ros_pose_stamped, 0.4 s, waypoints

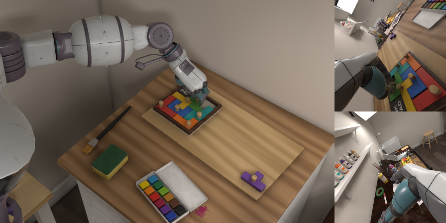R 503 -559 282, 85 -11 -52, -23 -96 -17, 119, tips 21 -14 152, 30 130 154, 6 130 155. L 790 174 53, 32 -7 -94, 8 100 -4, 1, tips 21 -43 153, 24 -73 155, 9 -55 79. Base. Camera -23 -399 1082, 51 44 -74, 65 -76 -1
right_pose: {position: {x: 0.5034, y: -0.5588, z: 0.2820}, orientation: {x: -0.859, y: 0.143, z: -0.492, w: 0.018}}
right_gripper: {position: 0.1190}
right_thumb: {thumb_x: 0.0213, thumb_y: -0.0136, thumb_z: 0.1519}
right_index: {index_x: 0.0299, index_y: 0.1296, index_z: 0.1536}
right_middle: {middle_x: 0.0057, middle_y: 0.1302, middle_z: 0.1545}
left_pose: {position: {x: 0.7900, y: 0.1744, z: 0.0533}, orientation: {x: 0.036, y: 0.985, z: -0.028, w: 0.164}}
left_gripper: {position: 0.0010}
left_thumb: {thumb_x: 0.0212, thumb_y: -0.0429, thumb_z: 0.1530}
left_index: {index_x: 0.0240, index_y: -0.0730, index_z: 0.1548}
left_middle: {middle_x: 0.0087, middle_y: -0.0555, middle_z: 0.0791}
base: {forward: 0.0000, left: 0.0000, turn_left: 0.000}

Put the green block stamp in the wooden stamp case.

right_pose: {position: {x: 0.5033, y: -0.5590, z: 0.2817}, orientation: {x: -0.859, y: 0.143, z: -0.491, w: 0.018}}
left_pose: {position: {x: 0.7898, y: 0.1745, z: 0.0517}, orientation: {x: 0.036, y: 0.985, z: -0.028, w: 0.164}}
left_gripper: {position: 0.0036}
left_thumb: {thumb_x: 0.0213, thumb_y: -0.0420, thumb_z: 0.1528}
left_index: {index_x: 0.0239, index_y: -0.0755, index_z: 0.1549}
left_middle: {middle_x: 0.0087, middle_y: -0.0554, middle_z: 0.0794}
